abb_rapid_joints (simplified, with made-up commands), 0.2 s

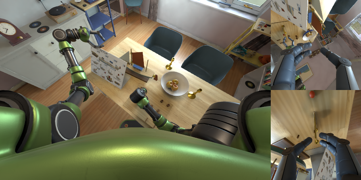R joints -44 -12 118 -41 -94 -87, 386 -29 917, 20 16 -97, -63 77 0, 19, tips 0 -19 146, 12 17 146, -12 17 146. L joints 23 38 81 83 -84 159, 678 241 1228, 4 -84 -54, 77 -32 55, 24, tips 0 21 145, 12 -20 146, -12 -19 146. Torso joints 707. Base. Head 0 66. Camera 93 1 1689, 41 0 -91, 0 -100 0
T_ROB_R: MoveAbsJ [-44.3,-11.7,117.9,-41.4,-94.3,-87.3], v10, fine, tool0;
T_ROB_R: g_MoveTo 18.7;
T_ROB_R: Set_thumb [0.0,-18.6,145.5];
T_ROB_R: Set_index [11.5,17.1,146.2];
T_ROB_R: Set_middle [-11.5,17.5,146.5];
T_ROB_L: MoveAbsJ [23.3,38.3,80.7,83.0,-84.4,158.8], v10, fine, tool0;
T_ROB_L: g_MoveTo 23.6;
T_ROB_L: Set_thumb [0.0,20.9,145.3];
T_ROB_L: Set_index [11.5,-20.1,146.2];
T_ROB_L: Set_middle [-11.5,-19.3,146.1];
Set_torso [706.7];
Set_base [0.0,0.0,0.0];
Set_head [0.0,65.9];

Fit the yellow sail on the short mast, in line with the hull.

T_ROB_R: MoveAbsJ [-44.2,-11.2,112.3,-41.2,-90.2,-84.0], v150, fine, tool0;
T_ROB_R: Set_thumb [0.0,-18.0,145.4];
T_ROB_R: Set_index [11.5,17.2,146.1];
T_ROB_R: Set_middle [-11.5,16.7,146.4];
T_ROB_L: g_MoveTo 23.3;
T_ROB_L: Set_thumb [0.0,21.0,145.3];
T_ROB_L: Set_index [11.5,-20.2,146.2];
T_ROB_L: Set_middle [-11.5,-19.2,146.1];
